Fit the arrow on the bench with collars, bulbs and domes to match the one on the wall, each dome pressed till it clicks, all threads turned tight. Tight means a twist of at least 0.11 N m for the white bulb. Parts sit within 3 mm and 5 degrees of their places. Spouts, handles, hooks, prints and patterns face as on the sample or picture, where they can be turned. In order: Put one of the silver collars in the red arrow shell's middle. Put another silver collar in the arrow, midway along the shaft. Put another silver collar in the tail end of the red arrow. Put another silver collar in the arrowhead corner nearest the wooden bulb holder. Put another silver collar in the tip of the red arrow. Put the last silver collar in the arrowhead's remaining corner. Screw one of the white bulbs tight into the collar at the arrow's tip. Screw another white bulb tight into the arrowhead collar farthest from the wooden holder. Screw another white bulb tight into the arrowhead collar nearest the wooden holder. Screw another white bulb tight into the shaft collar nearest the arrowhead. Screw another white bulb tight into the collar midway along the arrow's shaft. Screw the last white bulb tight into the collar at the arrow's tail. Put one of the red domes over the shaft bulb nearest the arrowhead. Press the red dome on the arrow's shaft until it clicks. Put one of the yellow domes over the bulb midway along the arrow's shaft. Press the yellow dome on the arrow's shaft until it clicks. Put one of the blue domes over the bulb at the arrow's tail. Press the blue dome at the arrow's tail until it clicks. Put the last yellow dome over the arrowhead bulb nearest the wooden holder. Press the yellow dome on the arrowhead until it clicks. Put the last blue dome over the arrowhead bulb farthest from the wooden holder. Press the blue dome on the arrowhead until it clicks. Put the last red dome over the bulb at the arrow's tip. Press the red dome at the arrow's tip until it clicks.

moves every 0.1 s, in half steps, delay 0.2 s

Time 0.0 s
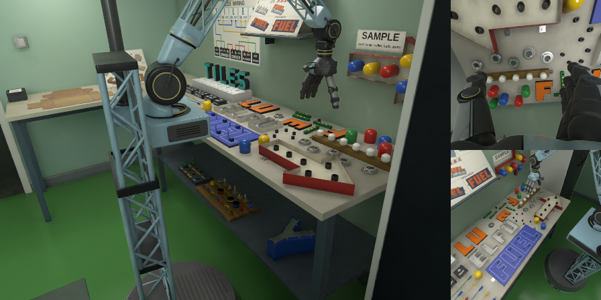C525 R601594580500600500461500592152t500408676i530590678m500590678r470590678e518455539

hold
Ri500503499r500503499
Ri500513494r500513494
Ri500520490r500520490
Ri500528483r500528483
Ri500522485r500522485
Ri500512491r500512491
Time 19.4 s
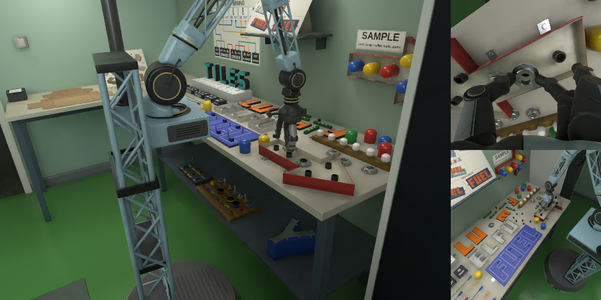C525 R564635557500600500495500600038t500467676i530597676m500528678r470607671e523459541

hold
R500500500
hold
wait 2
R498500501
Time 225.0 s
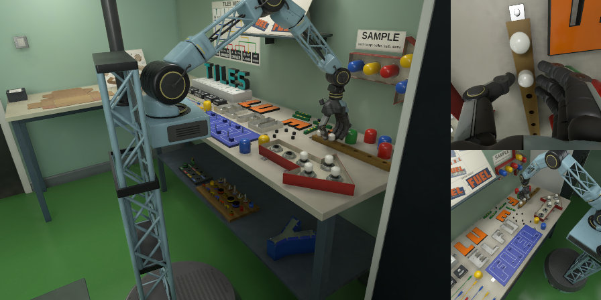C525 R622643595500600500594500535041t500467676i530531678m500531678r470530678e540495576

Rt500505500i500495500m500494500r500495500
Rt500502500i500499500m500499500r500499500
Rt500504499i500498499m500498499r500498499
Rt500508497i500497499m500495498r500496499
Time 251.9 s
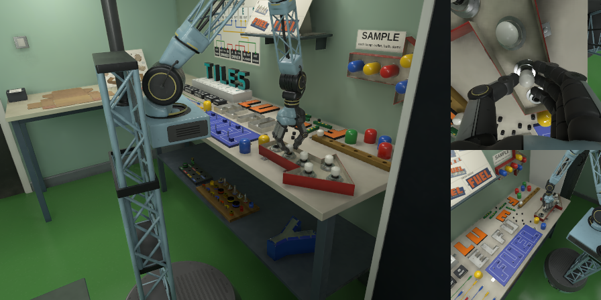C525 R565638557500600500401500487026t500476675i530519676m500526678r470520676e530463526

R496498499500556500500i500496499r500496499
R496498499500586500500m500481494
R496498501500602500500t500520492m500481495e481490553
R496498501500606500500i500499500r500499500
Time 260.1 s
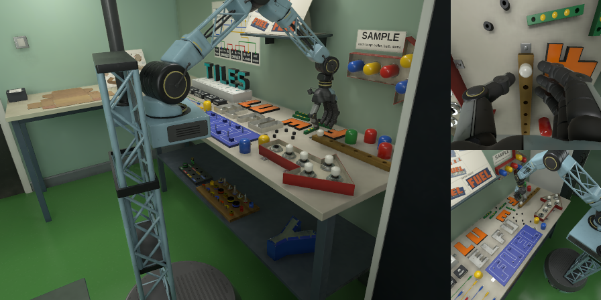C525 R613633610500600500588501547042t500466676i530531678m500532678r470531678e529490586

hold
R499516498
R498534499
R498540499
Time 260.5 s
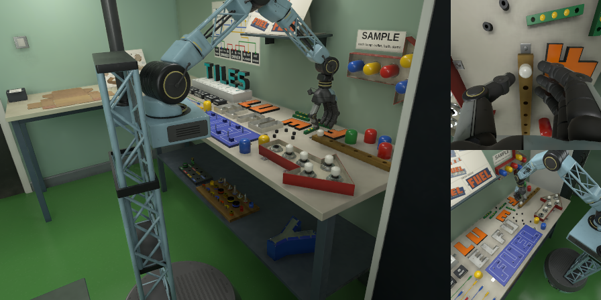C525 R613634610500600500588500547042t500466676i530531678m500532678r470531678e530490586

R500532500
R500522500
R500518500
hold
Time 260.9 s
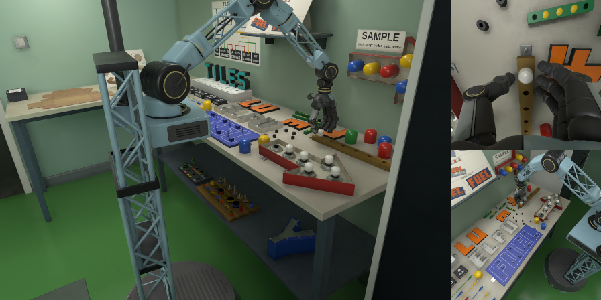C525 R613641610500600500588501547042t500466676i530531678m500532678r470531678e532494587

hold
hold
hold
R500500500t500501500i500499500m500498500r500498500
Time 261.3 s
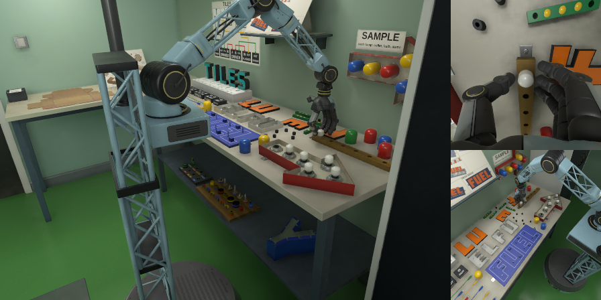C525 R613643610500600500588500547042t500466676i530531678m500532678r470531678e532495587

Rt500504500i500495500m500495500r500495500
Rt500508500
Rt500504500i500496500m500495500r500495500
Rt500504500i500496500m500495500r500495500
Rt500504500i500496500m500495500
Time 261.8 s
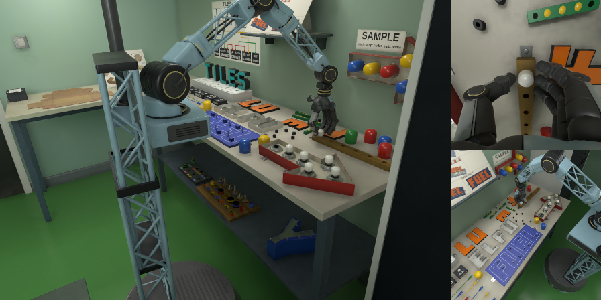C525 R613643610500600500588500547035t500469676i530528678m500528678r470528678e532495587

Rt500503500i500499500m500499500r500499500
Rt500507498i500498499m500497499r500498499
Rt500511496i500496498m500495497r500496498
Rm500493497
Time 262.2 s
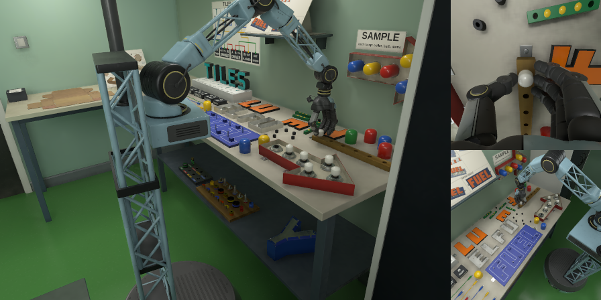C525 R613643610500600500588500547029t500473676i530524678m500525678r470523678e532495587

R500498500t500510497i500495499m500490497r500495499
R500488500t500508498i500497500
R499474498501498498500t500507498r500498500
R491452493501488498500t500507498m500487497r500499500
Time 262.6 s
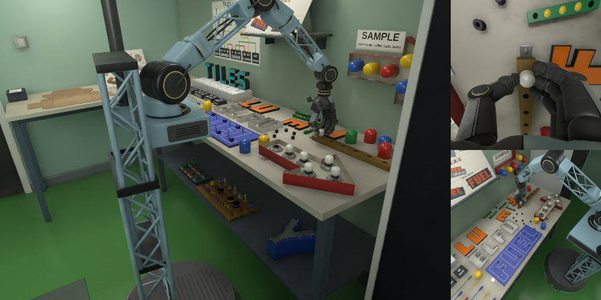C525 R613643610500600500588500547026t500477674i530519676m500527678r470519676e532495587

R480436488500474500500i500499500r500499500
R464438480499450502500e474438466
R448454471499428502500e477436454
R439476465499412502500e484440446
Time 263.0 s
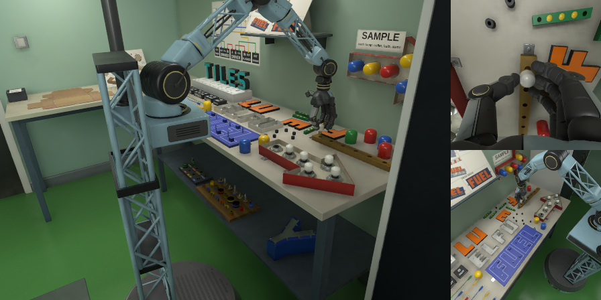C525 R611634609501600500584499555026t500477674i530518676m500527678r470517676e529487584

R434490461499406502500
R432498461499404502500
R431500463500404500500t500507498
R431500463500404500500
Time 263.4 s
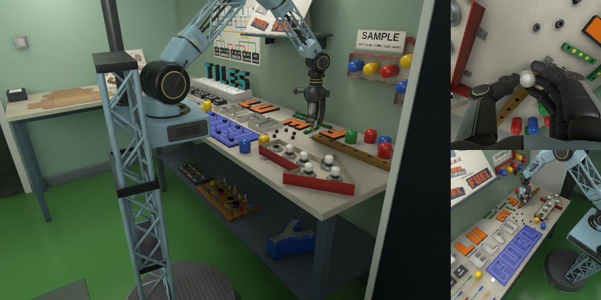C525 R597628601500600500529500596026t500477674i530518676m500527679r470517676e525472570

R432500461499404502500t500506499
R432498461499404502500m500488497
R434498461499404502500e492472446
R431500463499402502500i500501501m500491498r500501501
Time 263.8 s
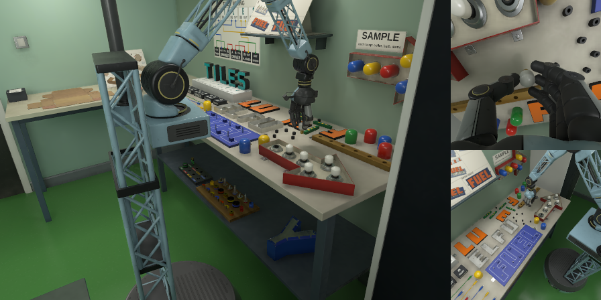C525 R585628594501600500468500595026t500477675i530517676m500526679r470517676e524466560

R431500463499402502500t500505499
R434500461499404502500t500504499i500502501m500492498r500502501
R432500461499406502500t500502500m500492498
R435500464500410500500t500501499i500502500m500493498r500502500
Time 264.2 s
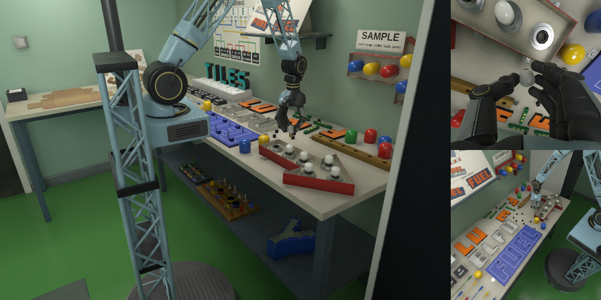C525 R569628585500600500409500542027t500476676i530519677m500527679r470518677e522459545

R443502468500418500500m500494498
R459504476499440502500t500501500i500502501r500502501
R475506485499462502500t500503499m500493498
R489508495t500506499i500499500m500492498r500499500
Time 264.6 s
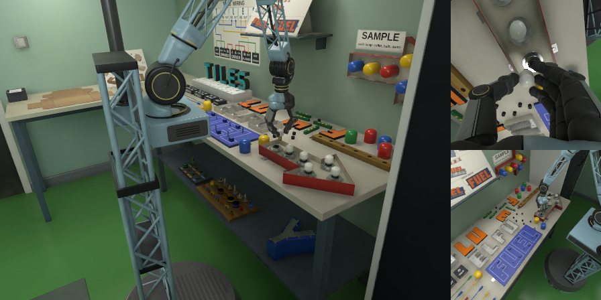C525 R557628578501600500401501486028t500475676i530520677m500526679r470519677e520457538

R494508498500496500500t500508498i500497499m500492498r500497499
R500506500i500498499r500498499
Rt500506498m500493498
Rt500503499i500501500m500493498r500501500
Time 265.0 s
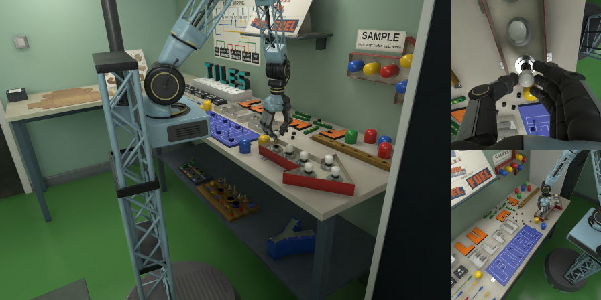C525 R553629576500600500405500469027t500475676i530520677m500525679r470519677e521457537

Rt500502499m500494498
R498500499i500502501m500494499r500502501
hold
Rt500504499i500500501m500493498r500500501
